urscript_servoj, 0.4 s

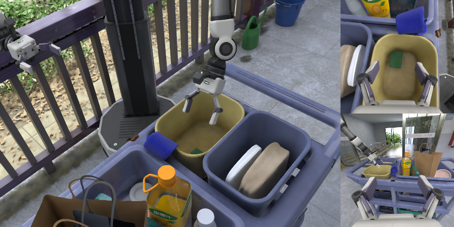R joints 122 17 117 112 -76 0, 588 -152 1167, 60 80 -7, 80 -60 0, 96. L joints 112 17 82 79 -24 49, 707 300 1007, 49 -36 -79, -64 -77 -5, 86. Torso joints 818. Camera 1373 235 1699, -70 -2 -71, 3 100 -6
servoj([2.1232, 0.3021, 2.0398, 1.9464, -1.3328, -0.0081]) # right
rq_move(0) # right
servoj([1.9616, 0.2953, 1.4366, 1.3810, -0.4133, 0.8539]) # left
rq_move(27) # left
set_torso([0.818])

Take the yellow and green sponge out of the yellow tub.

servoj([2.1229, 0.3014, 2.0387, 1.9468, -1.3327, -0.0070]) # right
servoj([1.9266, 0.2887, 1.4075, 1.4025, -0.4212, 0.8392]) # left
